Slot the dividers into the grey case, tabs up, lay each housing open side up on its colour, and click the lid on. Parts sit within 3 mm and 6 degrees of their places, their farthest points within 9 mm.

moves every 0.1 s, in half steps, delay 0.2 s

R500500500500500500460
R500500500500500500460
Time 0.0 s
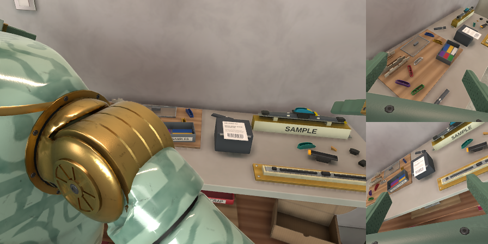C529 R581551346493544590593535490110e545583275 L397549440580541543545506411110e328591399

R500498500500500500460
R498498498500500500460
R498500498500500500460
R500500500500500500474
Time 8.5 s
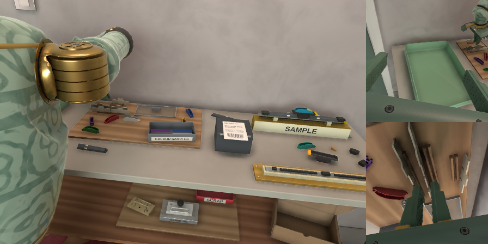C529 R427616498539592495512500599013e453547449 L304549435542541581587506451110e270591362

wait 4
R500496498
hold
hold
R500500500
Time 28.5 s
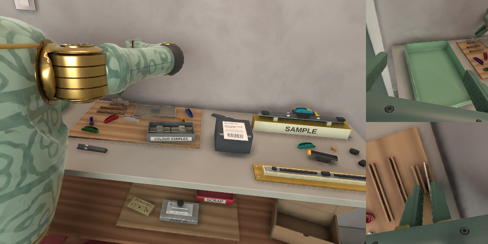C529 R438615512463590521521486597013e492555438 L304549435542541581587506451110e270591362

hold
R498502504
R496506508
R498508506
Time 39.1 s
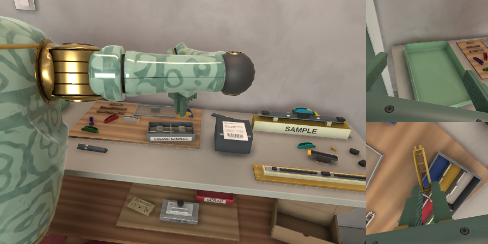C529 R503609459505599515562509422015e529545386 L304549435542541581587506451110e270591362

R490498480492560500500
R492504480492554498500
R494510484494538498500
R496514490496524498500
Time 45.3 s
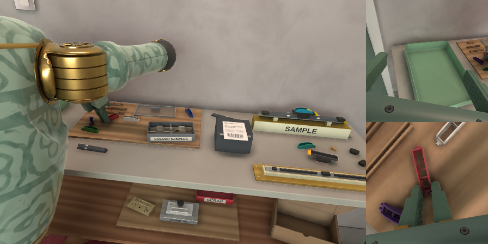C529 R431623472522593528578501438015e487550441 L304549435542541581587506451110e270591362

R550448484482450492500
R558474482480438490500
R564490480478434492500
R564494480480434492500
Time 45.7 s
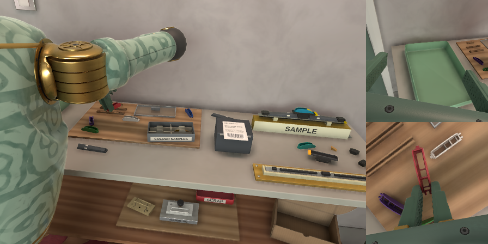C529 R440611469518595525593492464015e498541434 L304549435543541581587506451110e270591362

R564496480482432494500
R564496480482432494500
R564496478482432496500
R562494478484432496500
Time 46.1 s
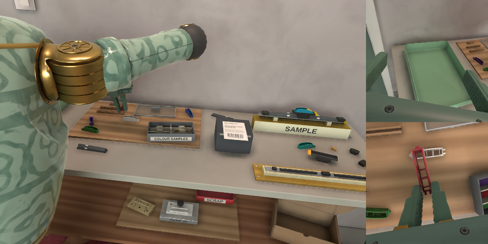C529 R454610465512597519598485515015e511538423 L304549435543541581587506451110e270591362

R562494480486430498500
R564496480486430498500
R564496480488430500500
R564496480488430502500
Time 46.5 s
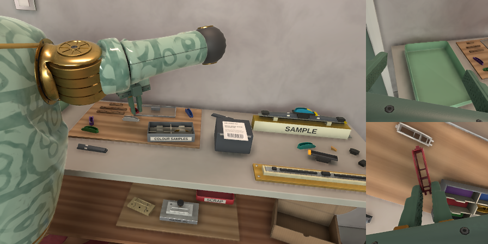C529 R467609461506599513577487563015e520538410 L304549435543541581587506451110e270591362

R562496480490430502500
R562496480490430502500
R558498482492434504500
R552504484494442504500
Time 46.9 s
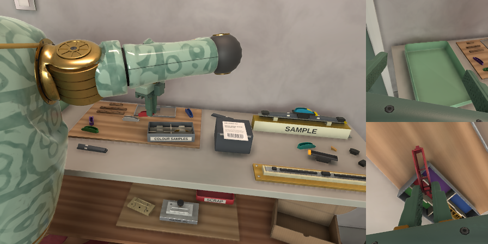C529 R481609456500600506535494593015e526540397 L304549435543541581587506451110e270591362

R538512488496456502500
R524516492496472502500
R512510496498486500500
hold
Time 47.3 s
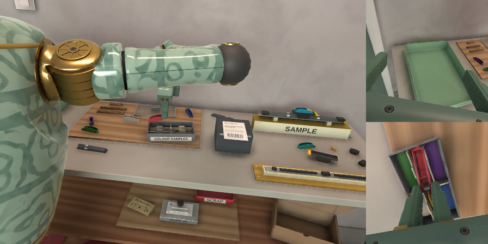C529 R491610453496600501498499600015e528542391 L304549435543541581587506451110e270591362

R500500500
hold
R500502500
R498510498500502500500
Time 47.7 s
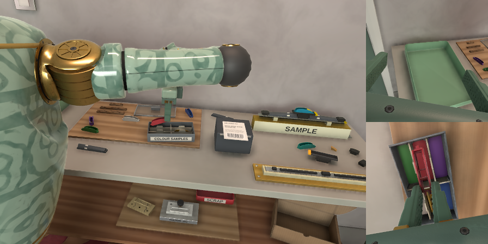C529 R492611453496600501494499600015e528542391 L304549435542541581587506451110e270591362

R496522498
R496528498
R498530500
R500528498
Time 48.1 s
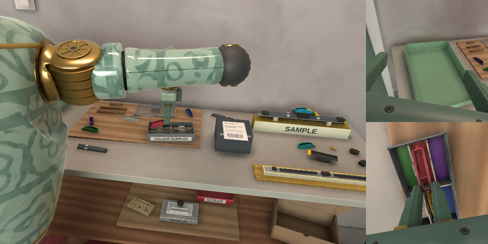C529 R491615453496600500495499600015e528543392 L304549435542541581587506451110e270591362

R500522498
R500516500
R500512500
hold
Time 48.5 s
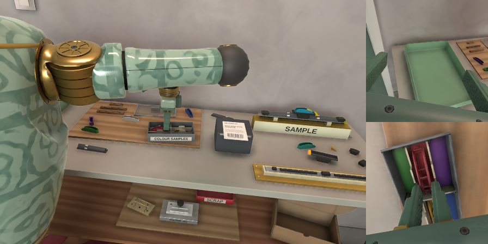C529 R491621453496600501495499600015e528543393 L304549435542541581587506451110e270591362

hold
hold
R500500498500500498504
hold
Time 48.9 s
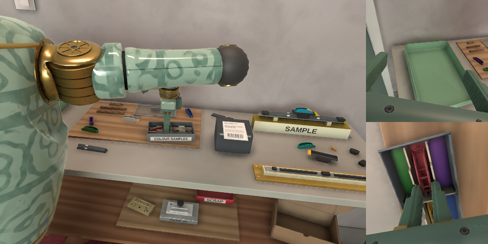C529 R491621453496600501495499600015e528543393 L304549435542541581587506451110e270591362

R500500500
hold
R500488500
R498468500
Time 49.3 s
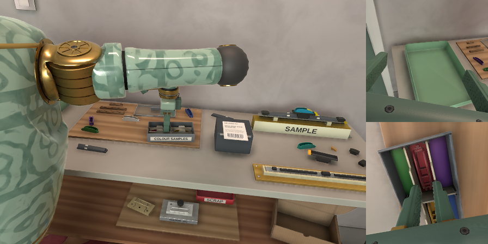C529 R491621453497600501495499600019e528543393 L304549435542541581587506451110e270591362

R480456500500504504500
R448456500502508508500
R422468498502512510506
R408484498502514512500
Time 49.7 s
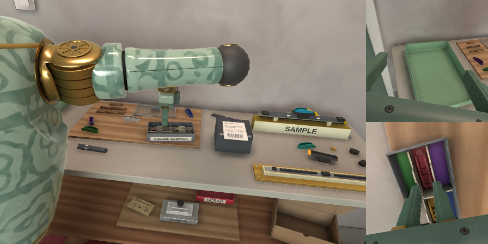C529 R486614453494600502498498600019e528542393 L304549435542541581587506451110e270591362

R402494498502516514500
R398498498502516516500e482490546
R398500498502514516500e478490550
R398500500502514516500e476490552
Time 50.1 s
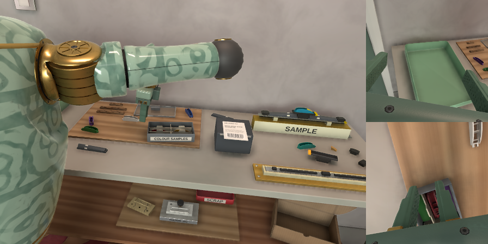C529 R465612453485599504510497599025e524541402 L304549435542541581587506451110e270591362

R400500500502516516500
R398500500502516516500
R402502498502514516500
R410508498500512516500
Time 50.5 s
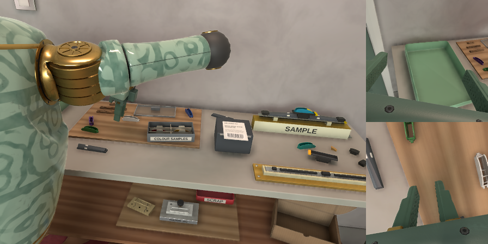C529 R443612453475597508521497598025e518540414 L304549435542541581587506451110e270591362

R432514500500510512500
R458518500500508508500
R480516500
R492508500
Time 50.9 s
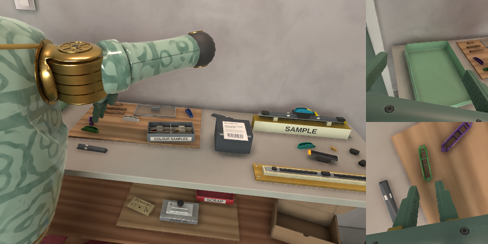C529 R429614453468594510529500596025e511543423 L304549435542541581587506451110e270591362

R498502500502500502500
hold
hold
R496506504
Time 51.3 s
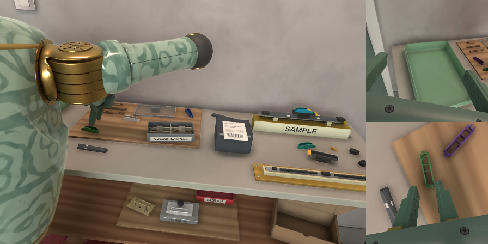C529 R428616453467594511529499596025e511544423 L304549435542541581587506451110e270591362

R490512510
R492514508
R498514502
R502524498
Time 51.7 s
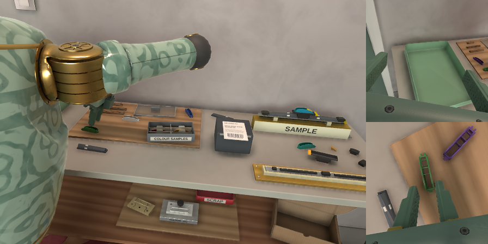C529 R426618454467594511529499596025e509545425 L304549435542541581587506451110e270591362

R502532498
R500528500e496508504
R500518500e496502504
R500508500
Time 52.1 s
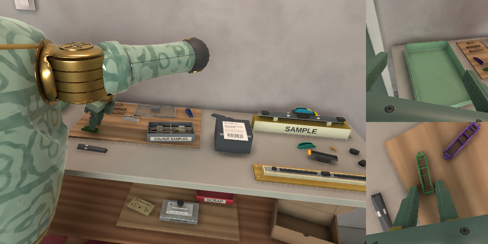C529 R426624454467594511529499596025e508547426 L304549435542541581587506451110e270591362

R500504498500500500488
hold
hold
R500498500500500500497
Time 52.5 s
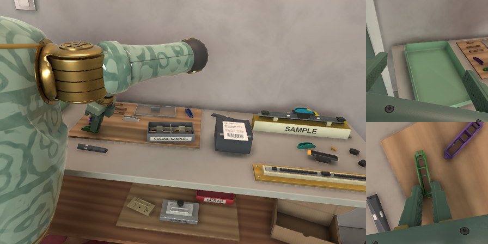C529 R426625454467594511529499596015e508548426 L304549435542541581587506451110e270591362

R500494500
R500476500
R504454498500506500500
R518438496492524500500
R532436496482544500500
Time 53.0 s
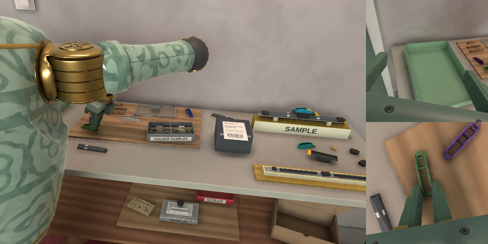C529 R427620454467594511531499595015e509545425 L304549435542541581587506451110e270591362

R544456494478560500500
R550480492476566500500
R552490492474570500500
R552494492476572500500e522498466
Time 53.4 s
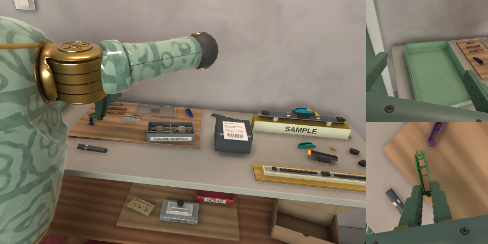C529 R435610453471595510566513574015e515542418 L304549435543541581587506451110e270591362

R552494492478572498500e522496466
R552494490478570498500e522500464
R552496490478570498500e518504466
R552496492480572496500e518502466
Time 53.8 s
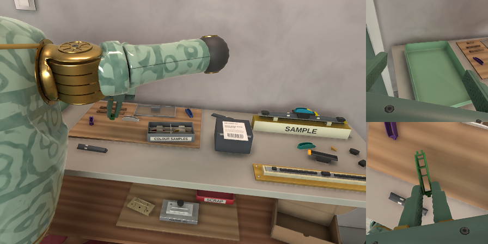C529 R447609451475597508594522527015e521542410 L304549435543541581587506451110e270591362

R552494492482572496500e516502466
R550494492482572496500e516498468
R550494492482572496500
R552494492482572496500
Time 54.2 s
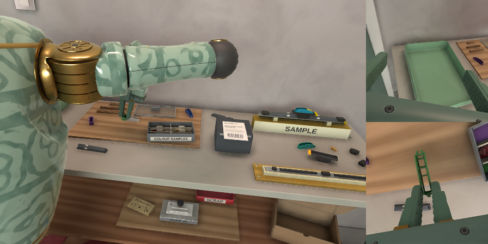C529 R458608449481598506594520472015e524543402 L304549435543541581587506451110e270591362

R552494490484572496500
R552496490486574494500
R552496492486574494500
R552496494488572494500
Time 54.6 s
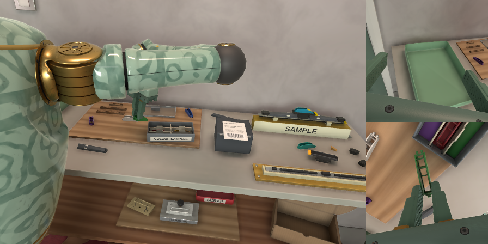C529 R469607447485599503564512425015e527544395 L304549435542541581587506451110e270591362

R548496494490568494500
R544500492490562494500
R532510494492546496500
R520516496496528496500
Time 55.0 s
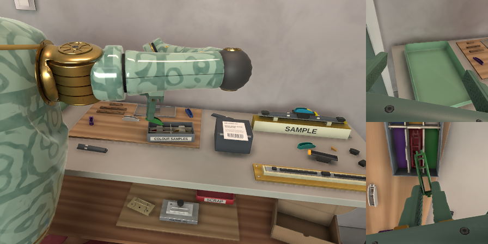C529 R480607446490600501519503402015e529544388 L304549435542541581587506451110e270591362

R510512498498514498500
hold
hold
hold
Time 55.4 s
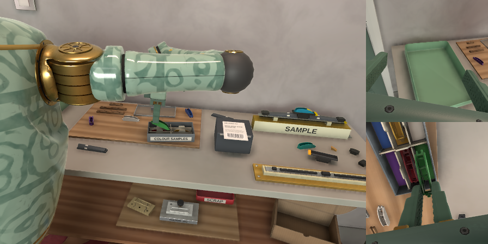C529 R483609445491600500505501400015e529545387 L304549435542541581587506451110e270591362

R498510498500498498500
R496522498500498496500
R496528498
R498530498
R500528498
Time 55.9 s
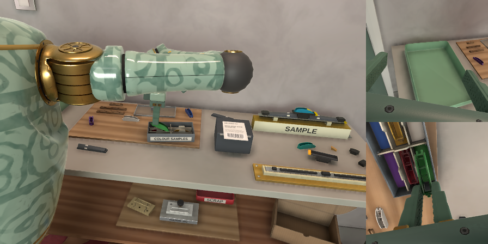C529 R482612445493600500506501400015e529545389 L304549435542541581587506451110e270591362

R500524500
R500516500
R500510498
R500506498
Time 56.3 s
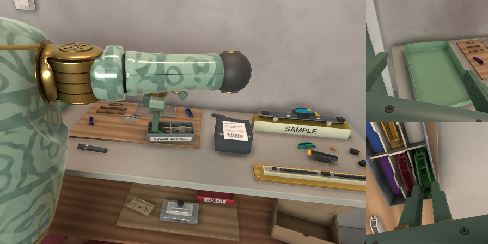C529 R482618445493600500506501400015e529546390 L304549435542541581587506451110e270591362

hold
hold
hold
R500500500500500500500
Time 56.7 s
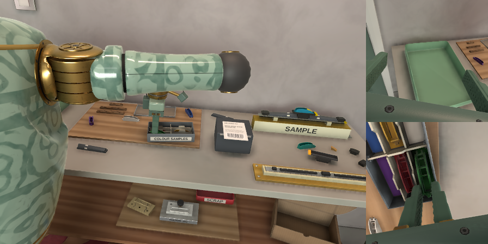C529 R482619445494600501506501400015e529546390 L304549435542541581587506451110e270591362

hold
hold
hold
R500500500500500500504
hold
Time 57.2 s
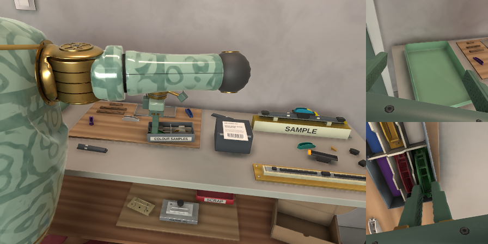C529 R482619445494600501506501400015e528546390 L304549435542541581587506451110e270591362

hold
R500498498
R498492500
R494476506500502500500
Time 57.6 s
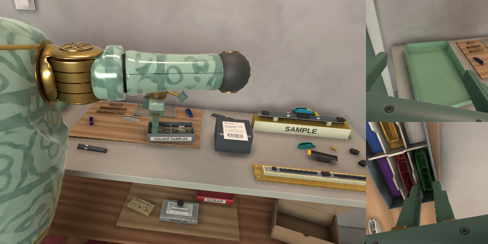C529 R482619445494600501506501400019e528546390 L304549435542541581587506451110e270591362

R482464518500504494506
R458466542500504484500
R440476562498506478500
R430488572498510474500
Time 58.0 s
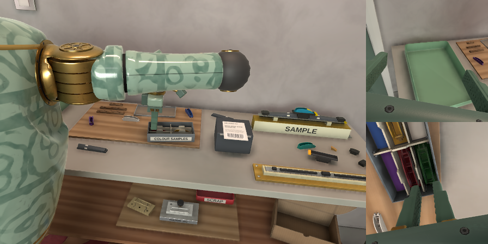C529 R479614448497600501504501400025e526545398 L305549435542541581587506451110e270591362

R426496574500510472500
R426500574500508472500e402484622
R428502572502508472500
R434504568502508474500
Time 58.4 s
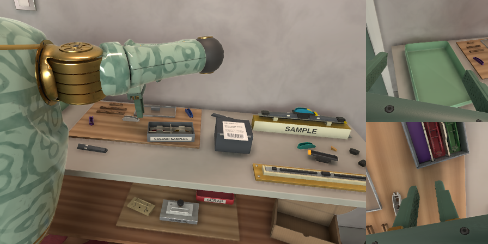C529 R464612464516599499498499400025e509543426 L304549435542541581587506451110e270591362

R444510556502506480500
R462518536502504488500
R482520518502502494500
R494512506
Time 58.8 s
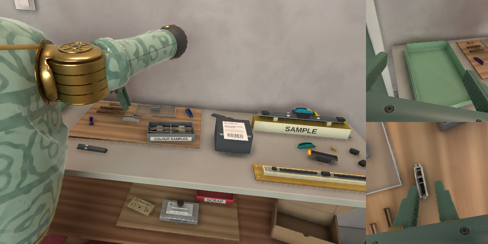C529 R450613477533594497492500400025e489542440 L304549435542541581587506451110e270591362

hold
hold
hold
R502512500
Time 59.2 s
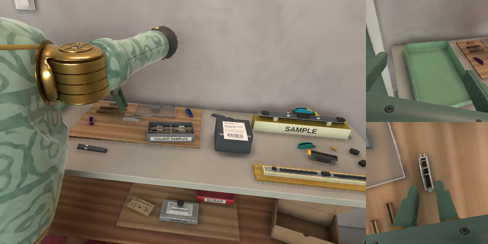C529 R449615479534594498491501400025e487543441 L304549435542541581587506451110e270591362

R504528500
R502536500
R500536498
R500526498
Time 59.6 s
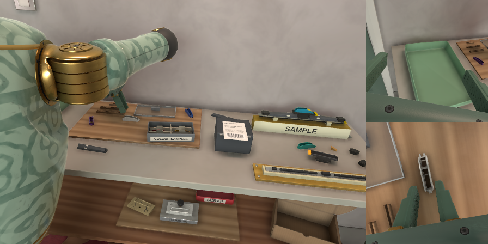C529 R449619479534594498491501400025e487546441 L304549435542541581587506451110e270591362

R500518500
R500508500
hold
hold
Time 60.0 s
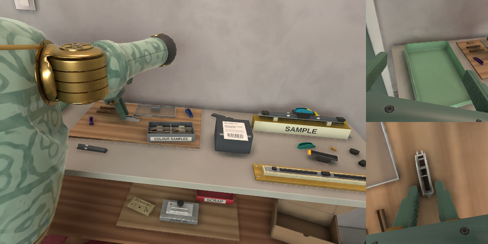C529 R449625479534594498491501400025e486549442 L304549435542541581587506451110e270591362

R500500498498500500488
hold
hold
R502500500500500500497
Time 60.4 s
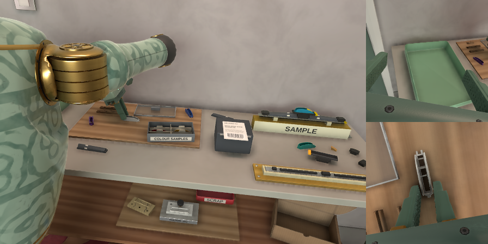C529 R449625479534594497491500400015e486549442 L304549435542541581587506451110e270591362

R502496500
R500478500
R504456496502500502500
R522440486500498506500
R542438474498496510500
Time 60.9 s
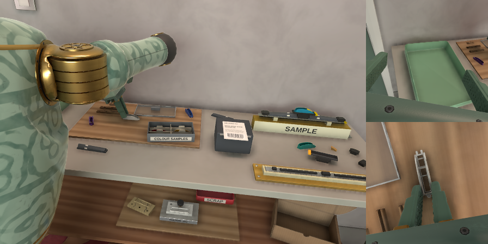C529 R449620479534594498491501400015e487546441 L304549435542541581587506451110e270591362

R564452460498496514500
R578470450498496518500
R586482448500494520500
R588488446500494520500
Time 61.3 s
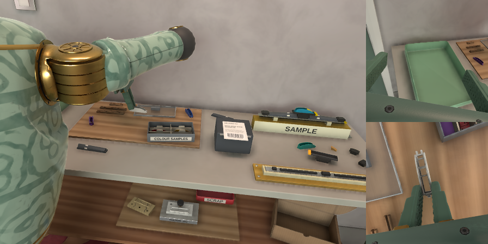C529 R462610471524597498495500400015e505541429 L304549435543541581587506451110e270592362

R586490446498494520500
R586490446498494520500
R588492446500494520500
R586492448500494520500
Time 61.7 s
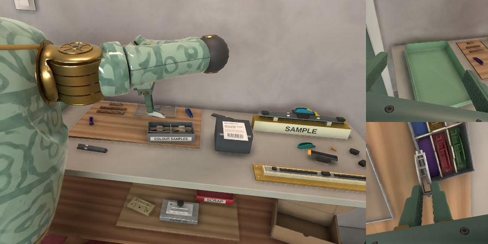C529 R481608459509600499500499400015e523543406 L304549435543541581587506451110e270592362

R580494452500494520500
R570500458502494518500
R550508468500496512500
R532514480500498506500
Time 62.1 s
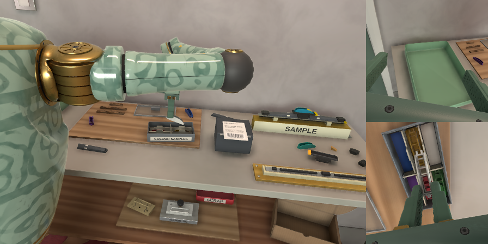C529 R498607449494600500505501400015e530545383 L304549435543541581587506451110e270591362

R514510492
hold
hold
R498510498500500498500
